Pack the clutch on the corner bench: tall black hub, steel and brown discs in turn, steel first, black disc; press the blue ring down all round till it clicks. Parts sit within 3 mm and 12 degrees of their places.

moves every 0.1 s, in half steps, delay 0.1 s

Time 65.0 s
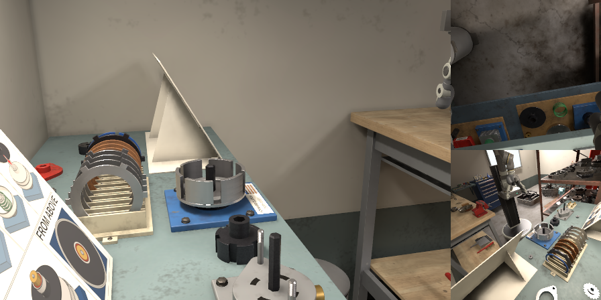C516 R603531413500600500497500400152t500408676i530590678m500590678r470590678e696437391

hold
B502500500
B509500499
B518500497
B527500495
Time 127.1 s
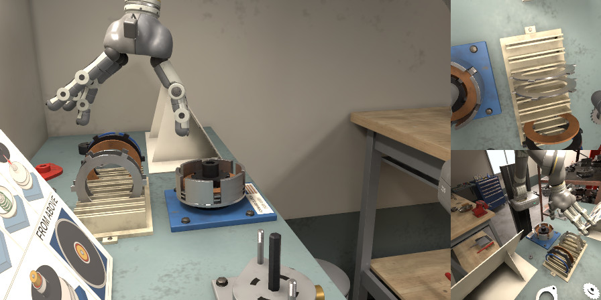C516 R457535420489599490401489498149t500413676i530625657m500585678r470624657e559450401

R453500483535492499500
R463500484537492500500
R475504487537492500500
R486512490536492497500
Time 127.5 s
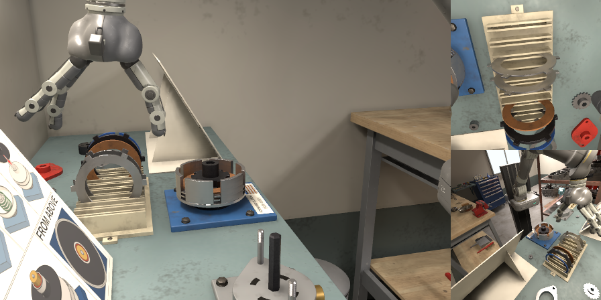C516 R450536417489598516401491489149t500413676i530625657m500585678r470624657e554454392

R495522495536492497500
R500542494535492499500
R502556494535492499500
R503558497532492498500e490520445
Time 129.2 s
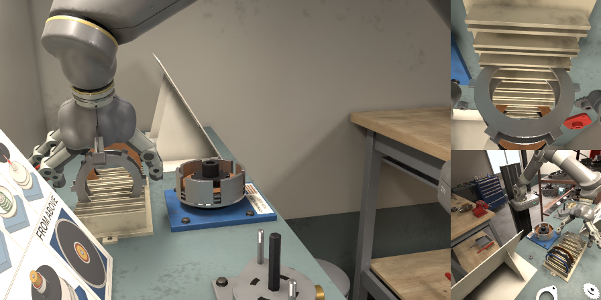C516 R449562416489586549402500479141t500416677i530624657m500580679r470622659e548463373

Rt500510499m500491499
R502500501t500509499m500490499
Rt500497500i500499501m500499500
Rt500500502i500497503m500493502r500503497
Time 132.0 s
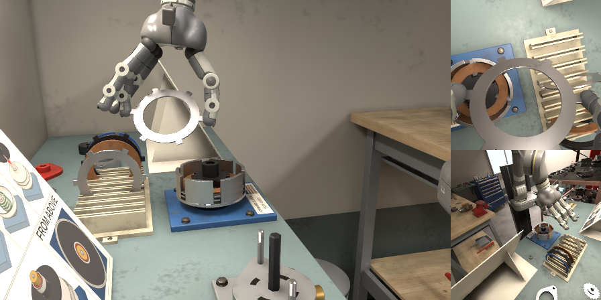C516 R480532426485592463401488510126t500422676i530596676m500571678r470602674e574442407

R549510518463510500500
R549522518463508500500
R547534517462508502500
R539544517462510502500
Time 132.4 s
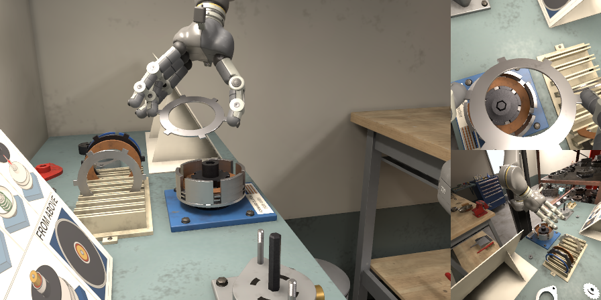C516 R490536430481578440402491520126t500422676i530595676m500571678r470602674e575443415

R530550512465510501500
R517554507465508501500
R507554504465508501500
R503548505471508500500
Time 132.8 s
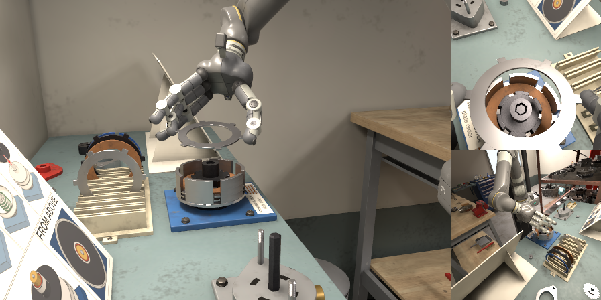C516 R494546431476561424404496527126t500422676i530595676m500571678r470602674e569451427

R501538502481506501500e473532532
R502524501489502501500
R501512498
R500504500
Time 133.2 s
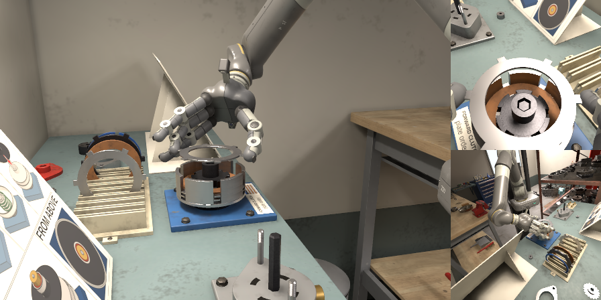C516 R494553432473550418405499530126t500422676i530595676m500571678r470602674e565456432

hold
hold
hold
R500500500
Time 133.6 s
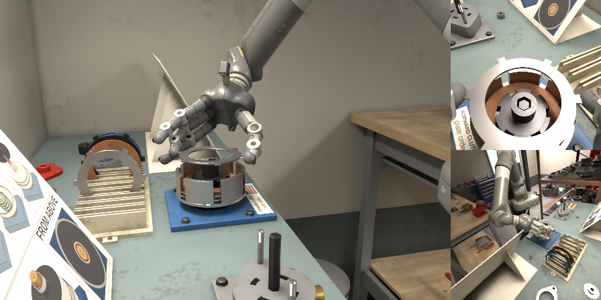C516 R495553432473550418405499530126t500422676i530595676m500571678r470602674e565456432

R500504500502502501500
R500512500504502499500
R500516500504502499500
R498522499
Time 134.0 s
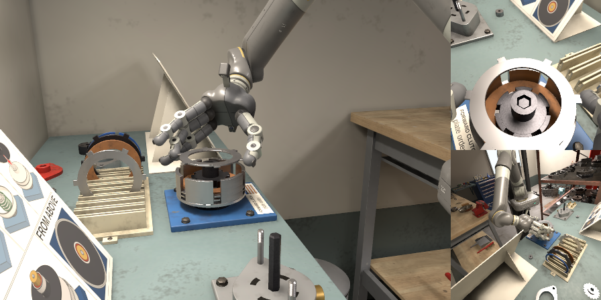C516 R495555432473552419405499531126t500422676i530595676m500571678r470602674e564456432

R500526500
R500526500
R500524500
R500522500
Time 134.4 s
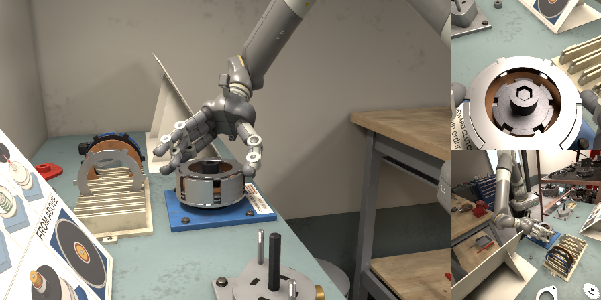C516 R494561432472552419405499532126t500422676i530595676m500571678r470602674e562458433

R500522500
R500516500
R500510500
R500506500
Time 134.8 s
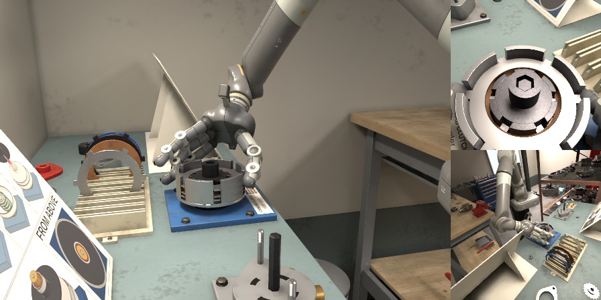C516 R494565432472552419405499532126t500422676i530595676m500571678r470602674e560460435

hold
hold
hold
R500498500t500506501m500493501r500503498
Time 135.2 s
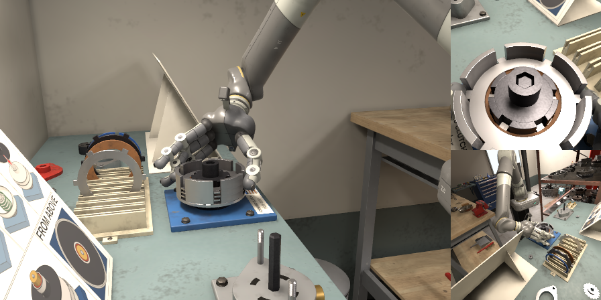C516 R494566432472552419405499532126t500422676i530595676m500571678r470602674e560460435

R500496500t500500499m500500501r500501500
R500494500t500498500m500501500
Rt500497500m500502500
Rt500496501m500503500
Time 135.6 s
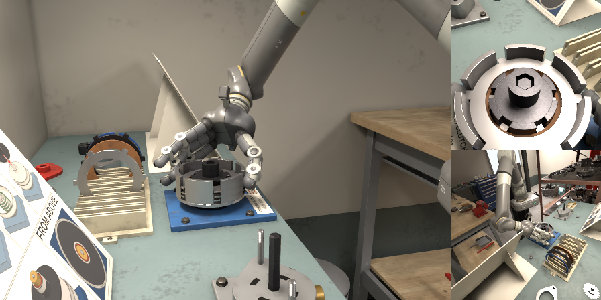C516 R494565432472552419405499532129t500420676i530595676m500573679r470602674e561460434

Rt500493501i500508496m500510500r500507496
Rt500495501i500519490m500510500r500513491
Rt500498500i500520488r500511492
R502498501i500516489r500510493
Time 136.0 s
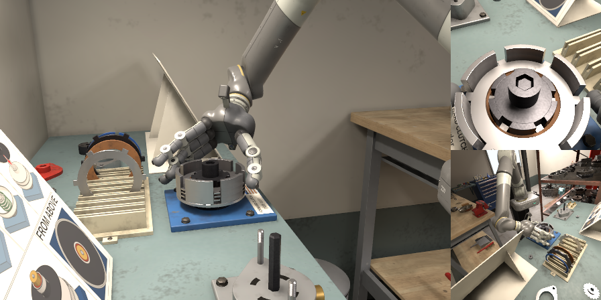C516 R494565432472552419405499532146t500414676i530608670m500583678r470610669e561460434

R502488501t500500499i500511491r500511491
R500474500502500501500t500502500i500511490m500497500r500511491
R499446498508498500500m500496500
R499420498516496500500t500504500
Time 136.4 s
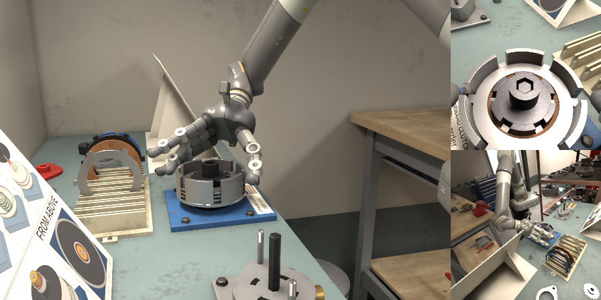C516 R494559432473554421405498531142t500416676i530619662m500581679r470623658e564456431

R487406501527494501500t500503500m500496500
R472406505534492499500t500503499m500496499
R449424513535492499500t500503499
R433448517537492500500t500499500m500499500
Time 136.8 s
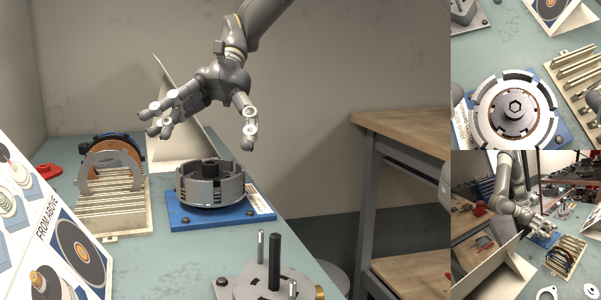C516 R488539433476572434404491525133t500420676i530619662m500576678r470625657e571447420

R426472521537490500500t500504501i500504497m500493501r500499501
R424488521537490502500t500501500i500503497m500501500r500500499
R422496520537492502500i500505496m500501500e459518474
R422498520537494502500e456522471
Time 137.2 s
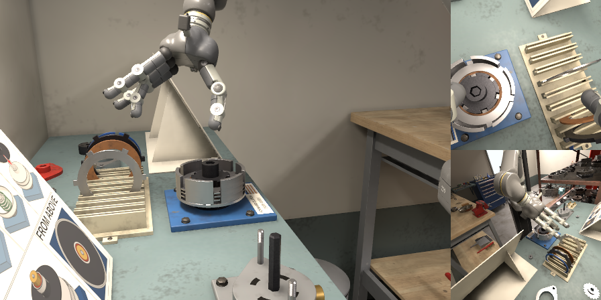C516 R474536438480586453402486516129t500421676i530621660m500574678r470623658e564449415

R422500518539492502500r500505496
R424502519539492502500i500501499r500505496
R426500519537492502500
R428502520537492502500r500502498
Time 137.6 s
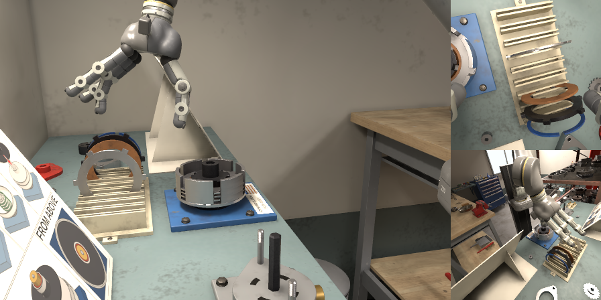C516 R457535442481595477402482505132t500421676i530624657m500576678r470624658e554456410

R438502514539492502500
R452504508539492500500
R474510503539492500500
R490522499539492502500
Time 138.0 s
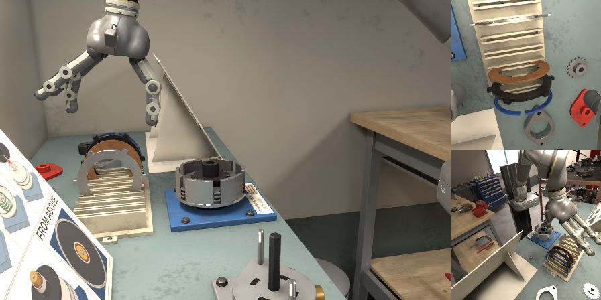C516 R444536445481598507402482492132t500421676i530624657m500576678r470625657e548460402

R499542496539492502500
R502560494537492500500
R501566496534492499500
R503560497527494499500
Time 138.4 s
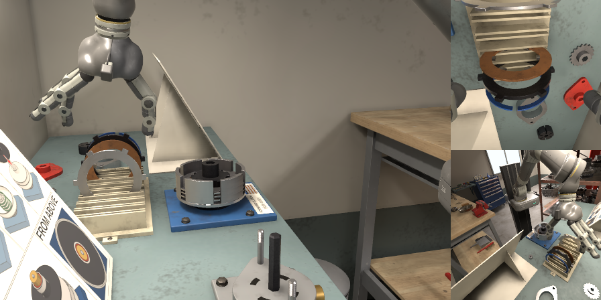C516 R443546445479592532403484482132t500421676i530624657m500576678r470625657e548460390

R504540499516496500500
R504522501508498500500
R503510503
hold
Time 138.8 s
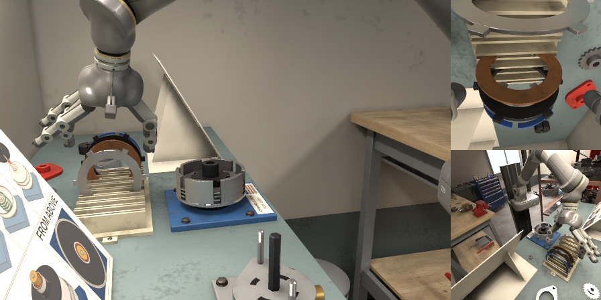C516 R444552445478590539403486479132t500421676i530624657m500576678r470625657e547461386

hold
hold
R501514498t500502500m500498500
R501530498t500505501i500497503m500493501r500497503
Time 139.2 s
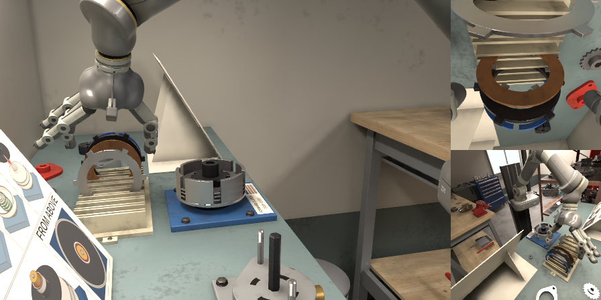C516 R444553445478589539403486479131t500421676i530624657m500576678r470625657e547461386

R500544500t500502500i500500499m500498500r500499500
R500548500t500505501i500497503m500493501r500497503
R500538500t500505499i500501499m500495499r500501499
R500518500t500510499m500490499
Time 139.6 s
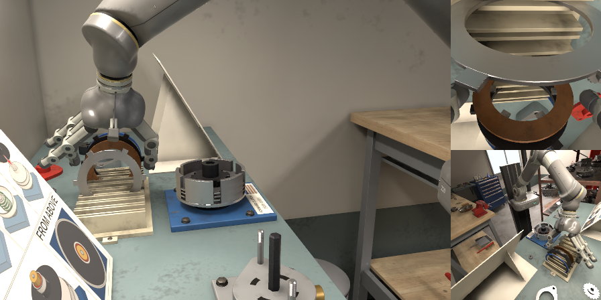C516 R443563445478590539403486479117t500427676i530622660m500568679r470622660e544464386

R502506501t500509499m500490499
Rt500508500m500496500
Rt500498501i500502498m500496501r500502498
Rt500501501i500499501m500489501r500499501
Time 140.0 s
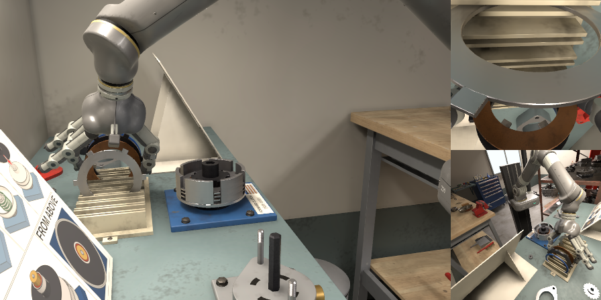C516 R444563445478590539403486479111t500431676i530623659m500565678r470623659e544464386

Rt500506502i500494505m500483501r500494505
Rt500508501i500491507r500491507
R500500500t500513501i500491507m500483500r500491507
R500496500i500492506r500492506
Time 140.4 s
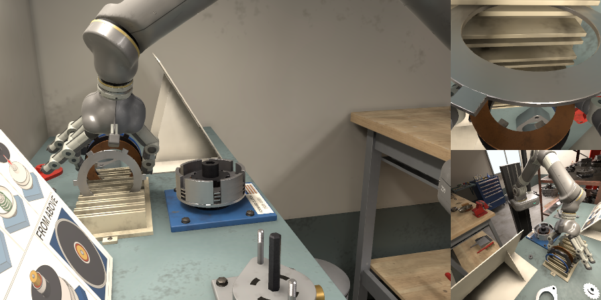C516 R444563445478590539403486479109t500430676i530614666m500562678r470614666e544464386

R500488500i500492505r500492505
R500464500i500493505r500493504
R500440500
R500416500498502499500i500495503r500494504
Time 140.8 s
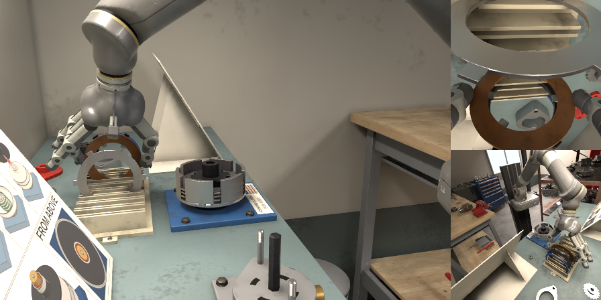C516 R444556445478589539403486479108t500430676i530607671m500562678r470606671e547461386

R500404500i500500499r500493504
R502406501490502499500
R506418502480504499500i500498501r500498501
R518442503471506500500i500493504r500498501
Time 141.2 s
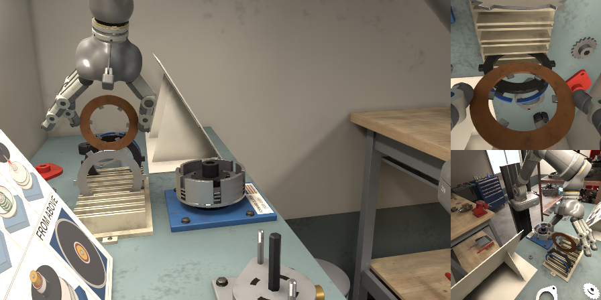C516 R445534445479593530403484483108t500430676i530605671m500562678r470600674e551457391

R532468496465506501500
R544486491463506500500e524480533
R551496489463508498500
R555502488461508498500
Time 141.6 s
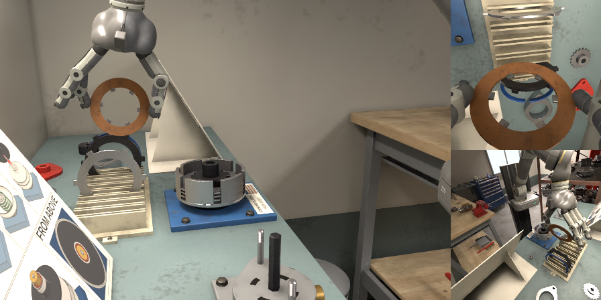C516 R455532442481598504402481493108t500430676i530599675m500562678r470599675e557452398

R557500489461506500500
R557500489461506500500
R558502487463508498500
R556504486463508498500
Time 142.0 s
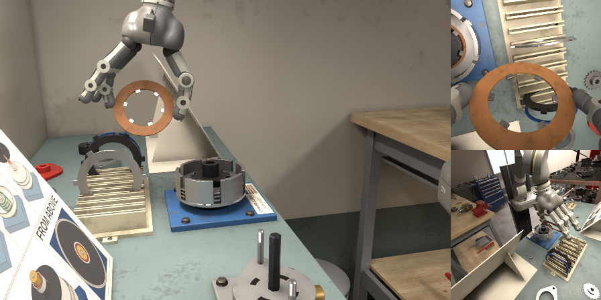C516 R467532439480596478402481503108t500430676i530599675m500562678r470599675e564447405

R556504486461506500500
R557504489461506500500
R557504489461508498500
R558506487461508498500
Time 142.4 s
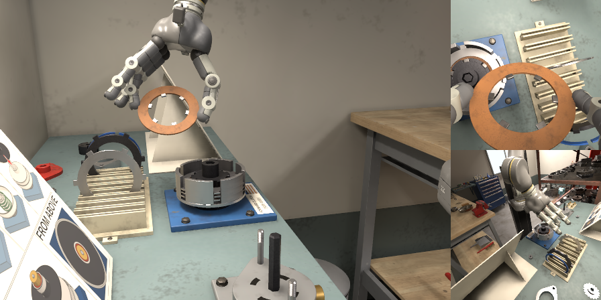C516 R480532435479585453402484514108t500430676i530599675m500562678r470599675e570445411

R558512487461506498500
R555524488461506498500
R553538488463506498500
R544548491463506498500
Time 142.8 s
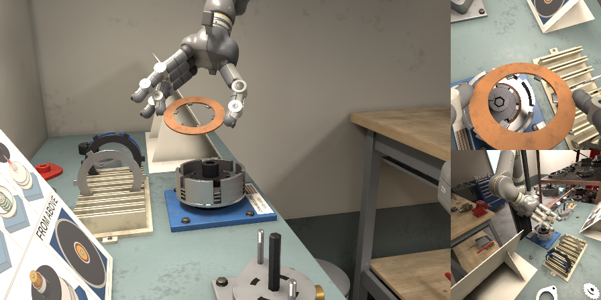C516 R490536433477572434403489522108t500430676i530599675m500562678r470598675e572445418

R531552494461508498500
R517556498463508498500
R508554502465506499500
R504546501471504500500
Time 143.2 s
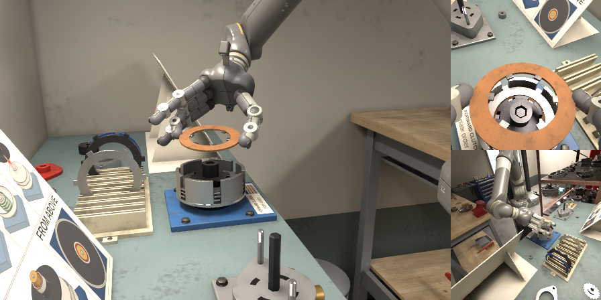C516 R495549432473549417404498529108t500430676i530599675m500562678r470598675e566453429

R501538502479504501500e472536534
R502524501490502499500e481522516
R501512498
R500504500500500500500
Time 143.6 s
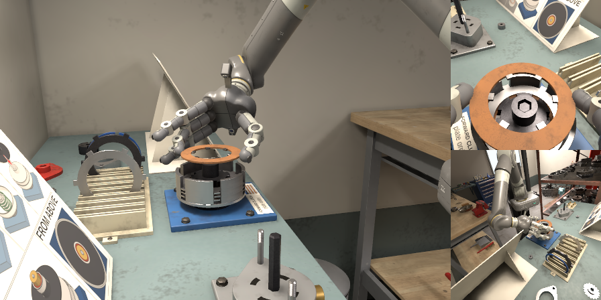C516 R495553432472543414405500530108t500430676i530599675m500562678r470598675e562459434

hold
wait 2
R500502500
R498504499
R498508499499502502500
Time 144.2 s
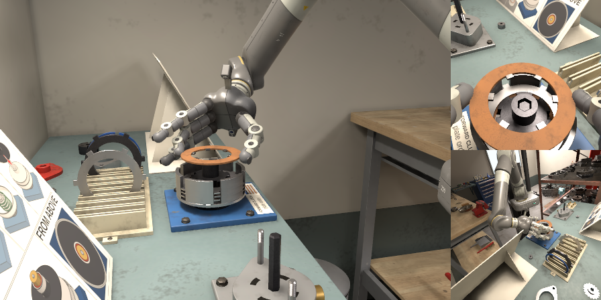C516 R495554432472543414405500531108t500430676i530599675m500562678r470598675e562459434

R498512499
R498514499
R500516500
R500514500
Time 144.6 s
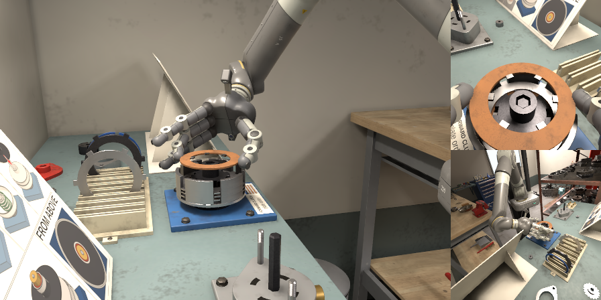C516 R494556432471542414405499531108t500430676i530599675m500562678r470598675e561461435

R500508500
R500504500
hold
hold
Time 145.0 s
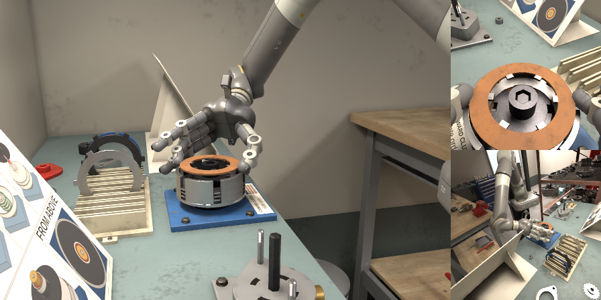C516 R494558432471542414405499531108t500430676i530599675m500562678r470598675e560461436

hold
Rt500506500m500491500
R500496500t500501500m500500501
Rt500498500m500501500
R500496500t500497501m500502500
R500496500t500496501m500503500
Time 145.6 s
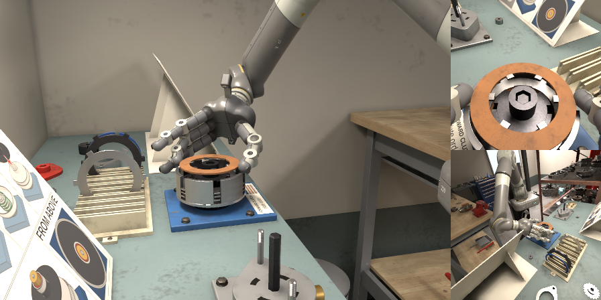C516 R494558432471542414405499531113t500428676i530599675m500564678r470598675e560461436

Rt500494501i500507496m500508500r500507496
Rt500494500i500515491m500510500r500515491
Rt500496499i500520487r500516490
Rt500500499i500517488m500505499r500515490
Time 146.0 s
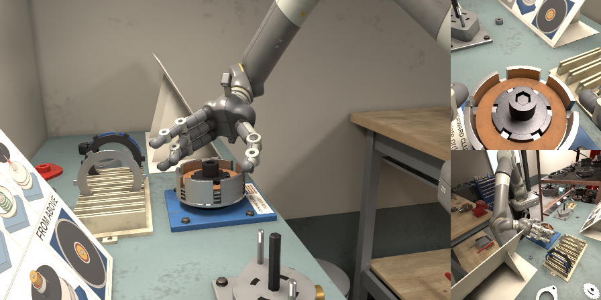C516 R494557432471542414405499531128t500423676i530612667m500573679r470611668e560461436

R500494500t500500499i500511491r500512491
R500484500502500501500t500493500i500507494m500508500r500509492
R500464500506498500500t500490500m500510500r500506495
R501444498515496500500r500504496
